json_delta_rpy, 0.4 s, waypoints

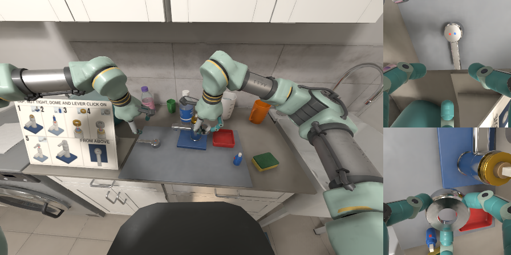R 491 -59 182, 19 6 -98, 72 -68 10, 47, tips 0 -31 145, 28 16 146, -28 15 146. L 519 212 181, 33 0 -94, -92 -22 -32, 59, tips 0 38 146, 32 -19 147, -32 -18 147. Base. Head -1 42. Camera 110 -1 530, 74 -1 -68, -2 -100 0

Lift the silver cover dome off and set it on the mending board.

{"right": {"position": {"x": -97.4, "y": -30.4, "z": -90.5}, "rotation": {"roll": -2.0, "pitch": 6.4, "yaw": -0.2}, "grip": 0.23, "thumb": {"thumb_x": 0.0, "thumb_y": 30.0, "thumb_z": -14.4}, "index": {"index_x": -38.6, "index_y": -21.8, "index_z": -24.5}, "middle": {"middle_x": 39.0, "middle_y": -21.1, "middle_z": -25.0}}, "left": {"position": {"x": 16.4, "y": -97.5, "z": 16.9}, "rotation": {"roll": -3.7, "pitch": -0.3, "yaw": -1.7}, "thumb": {"thumb_x": 0.0, "thumb_y": -0.8, "thumb_z": 0.7}, "index": {"index_x": 0.1, "index_y": 0.0, "index_z": -0.1}, "middle": {"middle_x": 0.5, "middle_y": -0.5, "middle_z": -0.1}}, "base": {"forward": 0.0, "left": 0.2, "turn_left": 0.0}}
